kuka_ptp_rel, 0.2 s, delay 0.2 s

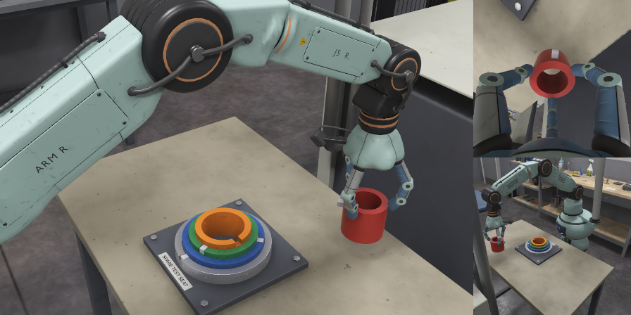R joints -14 45 62 -2 64 -17, 614 152 968, 2 0 -100, 86 52 2, 68, tips 0 -41 146, 36 21 146, -36 21 146. Torso joints 285. Camera 202 -489 1539, 23 80 -55, 96 -27 0

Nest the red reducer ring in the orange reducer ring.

PTP_REL {A1 -1.31, A2 -4.95, A3 7.49, A4 -0.09, A5 -2.63, A6 -16.49}
GRIP(52.6)
